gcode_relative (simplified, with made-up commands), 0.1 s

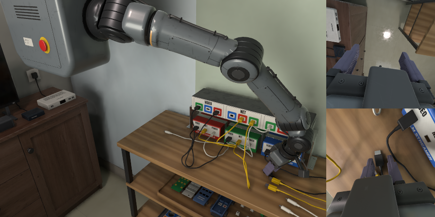R 365 -624 26, 17 37 -92, 91 -42 0, 31. L 360 369 359, 0 0 -100, 0 -100 0, 94. Base. Camera -471 -782 704, 69 55 -46, 60 -80 -5

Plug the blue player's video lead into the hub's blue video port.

T1 G91 G1 X-0.2 Y-0.6 Z-2.1
